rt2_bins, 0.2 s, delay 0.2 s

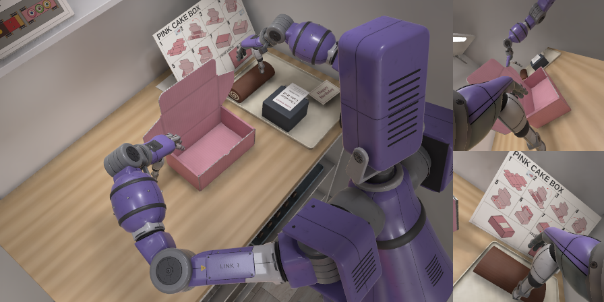R 708 -315 121, 0 0 -100, 100 3 0, 89, tips 15 -6 125, 21 98 125, 4 99 125, -12 99 121. L 572 189 166, 16 -17 -97, -11 98 -19, 96, tips 15 12 123, 21 -106 124, 4 -106 125, -12 -107 121. Base. Camera -63 572 1178, 43 -42 -80, -72 -70 -2

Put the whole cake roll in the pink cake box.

0 128 128 104 128 128 128 20 128 128 128 128 128 128 128 128 128 128 128 128 128 128 128 128 128 128 0 128 128 128 128 128 128 128 128 128 128 128 128 128 128 128
